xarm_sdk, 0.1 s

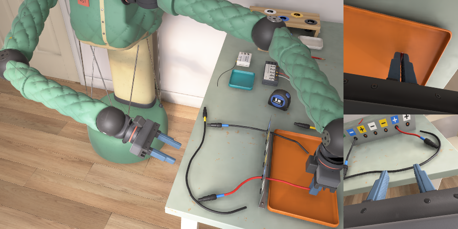R 703 587 47, -5 93 -36, 100 5 0, 50. L 683 987 36, -1 -1 -100, 100 4 -1, 4. Camera 1258 791 761, -68 -26 -69, -35 94 -1
right.set_servo_cartesian([702.7, 586.6, 46.5, -179.4, -68.7, 92.5])
right.set_gripper_position(387)
left.set_servo_cartesian([683.1, 987.5, 36.2, -179.6, 0.5, 92.4])
left.set_gripper_position(34)

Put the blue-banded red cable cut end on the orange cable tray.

right.set_servo_cartesian([705.9, 551.2, 71.2, -179.2, -68.6, 92.3])
right.set_gripper_position(495)
left.set_servo_cartesian([673.1, 995.6, 34.8, -179.8, 1.5, 97.5])
left.set_gripper_position(0)
